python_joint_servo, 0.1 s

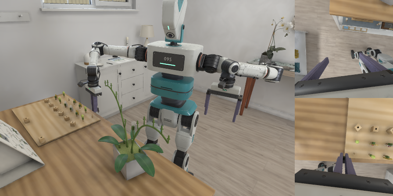R joints 104 73 -117 111 -93 75 58, 409 -380 106, 4 -2 -100, -35 -94 1, 9. L joints 127 93 -113 136 -81 101 -135, 279 359 218, 0 0 -100, 0 -100 0, 128. Torso joints 395. Base. Camera 1202 423 713, -80 -42 -43, -48 88 2
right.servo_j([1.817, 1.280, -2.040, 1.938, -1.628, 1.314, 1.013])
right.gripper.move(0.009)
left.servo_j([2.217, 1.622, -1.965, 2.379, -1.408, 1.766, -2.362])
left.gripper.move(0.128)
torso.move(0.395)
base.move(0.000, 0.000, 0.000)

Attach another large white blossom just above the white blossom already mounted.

right.servo_j([1.813, 1.267, -2.040, 1.925, -1.624, 1.311, 1.011])
right.gripper.move(0.000)
left.servo_j([2.212, 1.613, -1.971, 2.367, -1.411, 1.759, -2.367])
base.move(0.010, 0.000, 0.021)
